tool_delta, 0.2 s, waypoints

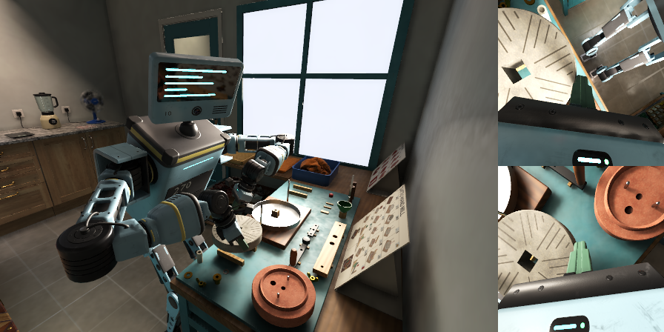R -9 522 618, 45 88 13, 27 0 -96, 0. L -67 523 818, -45 89 -13, -28 0 96, 0. Base. Camera 651, 0 35 94, 100 -1 0

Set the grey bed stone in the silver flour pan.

R526488455503501500500 L522494452504501501500 B500500500
